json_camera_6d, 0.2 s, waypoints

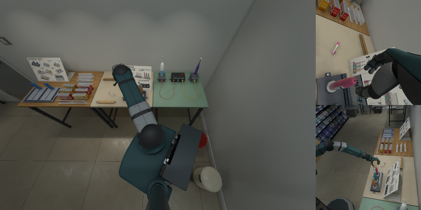R -374 -221 1101, 12 45 89, -64 -65 41, 45, tips 16 16 124, 24 76 125, 6 77 125. Base. Head -64 57. Camera 1055, 0 -54 -84
{"arm": {"position": [-0.374, -0.221, 1.101], "rotation": [-0.759, 0.618, -0.204, -0.639, -0.648, 0.415], "gripper": 0.045, "thumb": [0.016, 0.016, 0.124], "index": [0.024, 0.076, 0.125], "middle": [0.006, 0.077, 0.125]}, "base": [0.000, 0.000, 0.000], "head": [-1.114, 1.002]}

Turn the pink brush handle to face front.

{"arm": {"position": [-0.374, -0.220, 1.103], "rotation": [-0.760, 0.617, -0.204, -0.638, -0.648, 0.415], "gripper": 0.044, "thumb": [0.015, 0.017, 0.124], "index": [0.024, 0.076, 0.125], "middle": [0.006, 0.077, 0.125]}, "base": [0.000, 0.000, 0.000], "head": [-1.113, 1.002]}
